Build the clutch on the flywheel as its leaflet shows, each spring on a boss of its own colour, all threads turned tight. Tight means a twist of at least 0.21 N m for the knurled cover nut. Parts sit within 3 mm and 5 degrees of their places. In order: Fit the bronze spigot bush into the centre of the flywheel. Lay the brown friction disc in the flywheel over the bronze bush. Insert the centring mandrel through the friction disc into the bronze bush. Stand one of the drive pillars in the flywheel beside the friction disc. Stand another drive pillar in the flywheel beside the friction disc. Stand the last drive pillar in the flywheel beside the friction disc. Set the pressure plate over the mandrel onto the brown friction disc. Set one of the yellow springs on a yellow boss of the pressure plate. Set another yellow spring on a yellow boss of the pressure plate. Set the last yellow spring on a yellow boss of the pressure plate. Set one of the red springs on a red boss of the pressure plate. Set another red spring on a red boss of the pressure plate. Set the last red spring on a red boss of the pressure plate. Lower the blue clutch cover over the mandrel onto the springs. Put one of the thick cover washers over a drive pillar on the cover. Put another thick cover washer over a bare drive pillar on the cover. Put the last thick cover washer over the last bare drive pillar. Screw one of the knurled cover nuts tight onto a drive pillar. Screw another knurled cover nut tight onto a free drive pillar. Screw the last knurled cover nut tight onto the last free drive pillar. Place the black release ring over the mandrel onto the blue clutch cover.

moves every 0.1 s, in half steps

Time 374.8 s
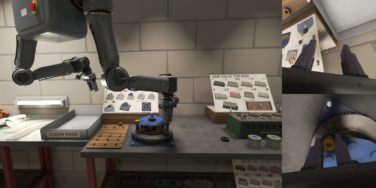C510 R535579462500600499409500458026e472512410 L410542538522595524425500566053e335510469

R502500504502604499500
R502500504502606499500
R502500504502606499500
R502500504502606499500
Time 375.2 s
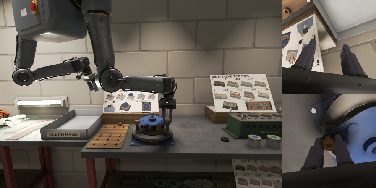C510 R535579462500600499406500534026e466512410 L410542538522595524425500566053e334510469

R502500504501606497500
R502500504499606498500
R502500504501606497500
R502500504501606497500
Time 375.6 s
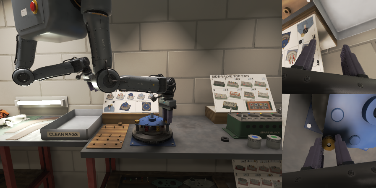C510 R535579462500600499458500591026e462513410 L411542538522595524425500566053e335510469

R502500504501606497500
R502500504500606500500
R502500504500606500500
R502500504499606498500
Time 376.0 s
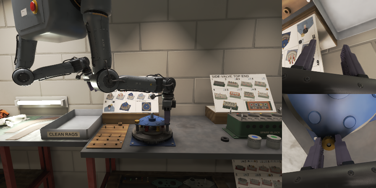C510 R535579462500600499535501594026e461513411 L411542538522595524425500566053e334510469

R502500504499606498500
R502500504502606499500
R502500504502606499500
R502500504501606497500
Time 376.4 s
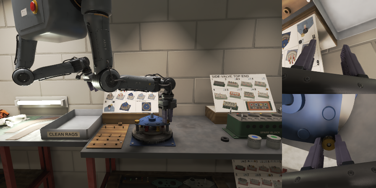C510 R535579462499600499591501541026e462513413 L410542538522595524425500566053e335510469

R502500504501606497500
R502500504501606497500
R502498504501606497500e506498522
R502498504501606497500
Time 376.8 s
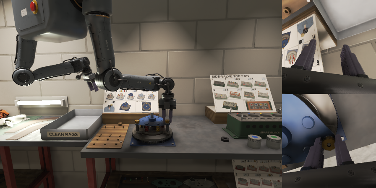C510 R535579462499600499593500464026e464512418 L410542538522595524425500566053e335510469

R502498504501606497500
R502498504501600497510
R502498504501564497500
R502498504501526497500
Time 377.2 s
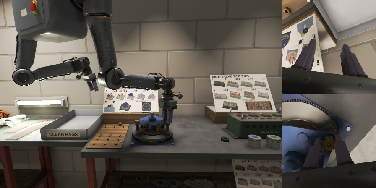C510 R535579462500600499559500419026e465511424 L410542538522595524425500566053e334510469

hold
R501500502500504500500
hold
hold
hold
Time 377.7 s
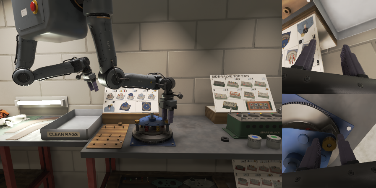C510 R535579462500600500557500418036e466511425 L411542538522595524425500566053e334510469

hold
R500500500500454500500
R500500500500408500500
R499500498500394500500
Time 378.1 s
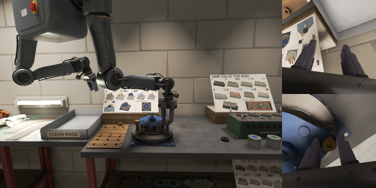C510 R535579462500600499587500451036e465512421 L411542538522595524425500566053e335510469

R500498500500394500500
R500498500500394500500
R500500500501394502500
R500500500503394501500
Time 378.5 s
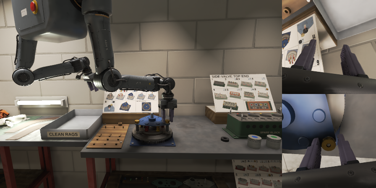C510 R535579462500600499595501531036e463513415 L411542538522595524425500566053e335510469

R500500500502394499500
R500500500500394500500
R502500499500394500500
R502500499500394500500
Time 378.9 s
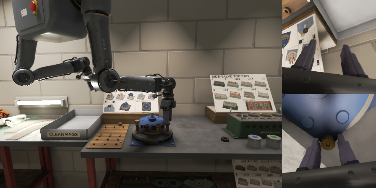C510 R535579462500600500542500591036e462513412 L411542538522595524425500566053e335510469

R498500501501394502500
R500500500501394502500
R501500502500394500500
R500500500500392500500
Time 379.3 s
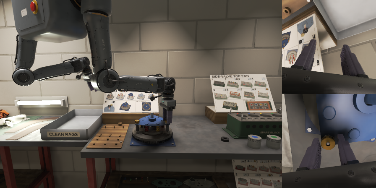C510 R535579462500600500462501592036e462513410 L411542538522595524425500566053e335510469

R500500500500394500500
R500500500500394500500
R500500500500394500500
R500500500498394501500
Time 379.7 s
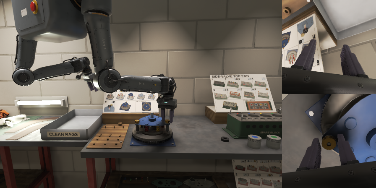C510 R535579462501600500406501535036e464513409 L411542538522595524425500566053e335510469

R501500502498394501500e529498504
R501500502501394502500
R500500500501394502500
R500500500500392500500
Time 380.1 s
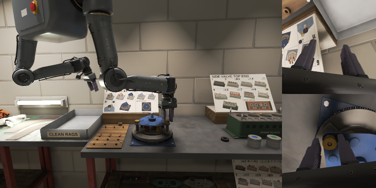C510 R535579462500600500411500455036e470512410 L411542538522595524425500566053e334510469

R500500500500400500464
R499502498499438503500
R498502501499478503500
R499500503500494500500
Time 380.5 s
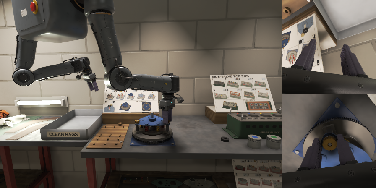C510 R535579462500600499436499424028e475511410 L411542538522595524425500566053e334510469

R500500500
hold
hold
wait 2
R504498503502548499500
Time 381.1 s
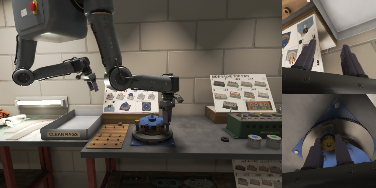C510 R535579462500600499436499423026e475511409 L410542538522595524425500566053e334510469

R504498503502594499500
R504498503502608499500
R503498501501610497500
R503498501501610497500
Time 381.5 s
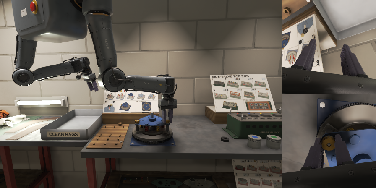C510 R535579462500600499401499488026e468512410 L410542538522595524425500566053e334510469

R501498502501610497500
R501498502501608497500
R501498502501608497500
R501498502499608498500
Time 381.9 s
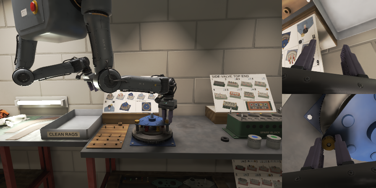C510 R535579462500600500424500565026e463513410 L411542538522595524425500566053e334510469

R501498502499608498500
R501498502499608498500
R501498502499608498500
R501498502499608498500
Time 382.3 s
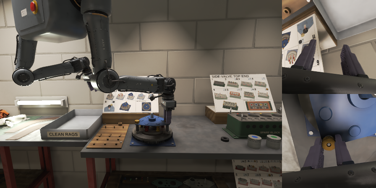C510 R535579462500600500496500600026e462513411 L411542538522595524425500566053e334510469

R501498502499610498500
R502498504499608498500
R502498504500608500500
R502498504502608499500
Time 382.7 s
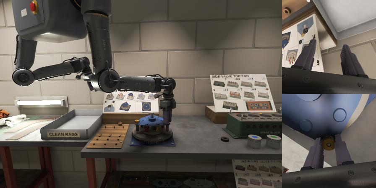C510 R535579462500600499571501570026e462513413 L410542538522595524425500566053e334510469

R502498504502608499500
R502498504499608498500
R502498504499608498500
R502498504502608499500e504498522
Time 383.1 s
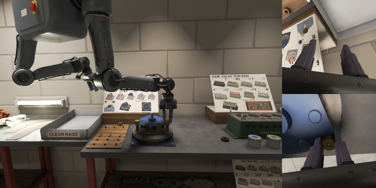C510 R535579462500600499600500495026e464512417 L410542538522595524425500566053e334510469

R502498504501608497500
R502498504501608497500
R502498504501602497510
R502498504501566497500
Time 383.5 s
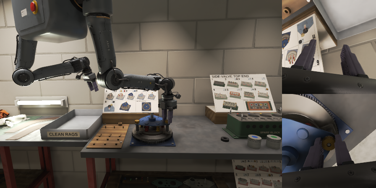C510 R535579462499600499566500425026e465512424 L411542538522595524425500566053e334510469

R502498504501526497500
hold
hold
hold
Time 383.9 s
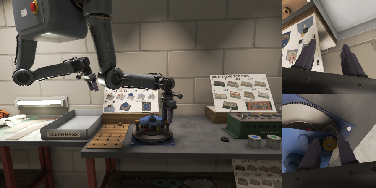C510 R535579462500600500557500418036e465511426 L411542538522595524425500566053e334510469

hold
hold
R502500499500454500500
R502500499500408500500
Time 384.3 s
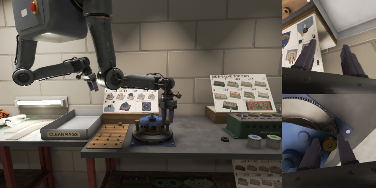C510 R535579462500600500575499434036e465511424 L411542538522595524425500566053e334510469

R499500498498392501500
R498500501500392500500
R500498500501394502500
R500500500501392502500
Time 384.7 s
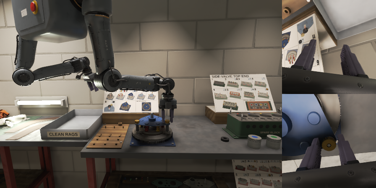C510 R535579462500600499599500511036e463513416 L411542538522595524425500566053e334510469

R500500500500392500500
R498500501500394500500
R500500500500394500500
R502500499501392502500
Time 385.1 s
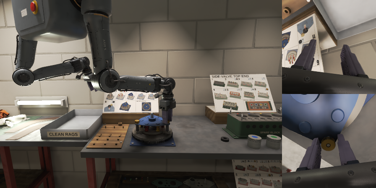C510 R535579462500600499558501581036e462513412 L411542538522595524425500566053e334510469

R502500499501392502500
R501500502500394500500
R500500500500394500500
R500500500501392502500
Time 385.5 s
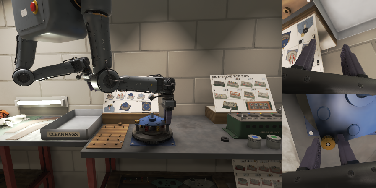C510 R535579462500600499480501598036e462513410 L411542538522595524425500566053e334510469

R500500500501392502500
R498500501500392500500
R500500500500394500500
R500500500500394500500
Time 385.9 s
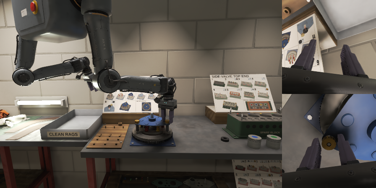C510 R535579462500600499414501551036e463513410 L411542538522595524425500566053e334510469

R501498502501392502500e524498504
R500500500499392503500
R502500499500392500500
R500500500500392500500
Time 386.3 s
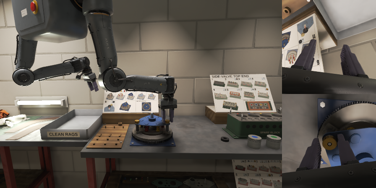C510 R535579462501600500405500470036e469512410 L411542538522595524425500566053e334510469

R500500500500394500500
R501500502501402502464
R500502500499436503500
R500502500498476501500
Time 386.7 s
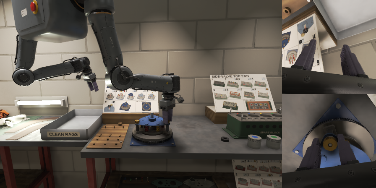C510 R535579462500600499438500421036e476511409 L411542538522595524425500566053e334510469

R498502501500496500500
hold
hold
hold
hold
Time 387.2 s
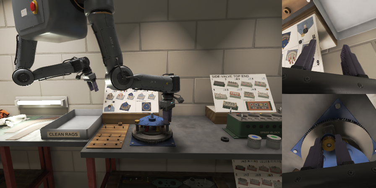C510 R535579462500600499439499421027e476511409 L411542538522595524425500566053e334510469

hold
R502498504502546499500
R502498504502592499500
R502498504502608499500
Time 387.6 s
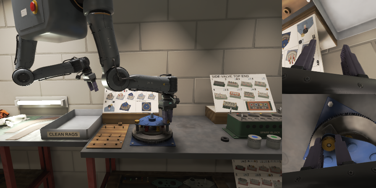C510 R535579462500600499411499455026e473512410 L410542538522595524425500566053e334510469

R502498504502612499500
R502498504502612499500
R502498504501610497500
R502498504501610497500
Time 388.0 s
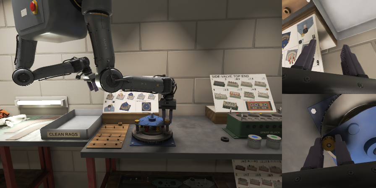C510 R535579462500600499406500535027e466513410 L410542538522595524425500566053e334510469

R502498504501612497500
R502498504501612497500
R502498504501610497500
R502498504501610497500
